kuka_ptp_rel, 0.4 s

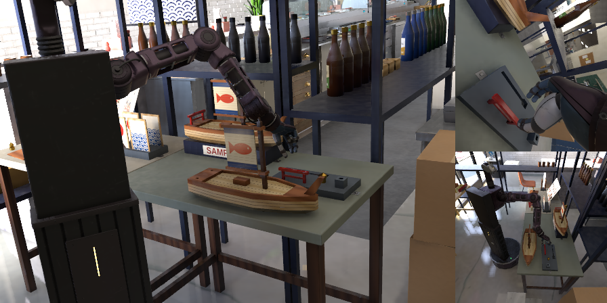R joints 143 70 93 93 -43 -41 -155, -12 -679 125, -32 -19 -93, 51 -86 0, 41, tips 12 12 104, 20 66 105, 5 67 105, -9 34 55, -18 33 50. Torso joints 703. Base. Camera -1334 80 629, 88 -36 -30, -40 -91 -8

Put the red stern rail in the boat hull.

PTP_REL {A1 -0.76, A2 4.09, A3 3.20, A4 -3.68, A5 2.36, A6 1.73, A7 -3.29}
GRIP(41.6)
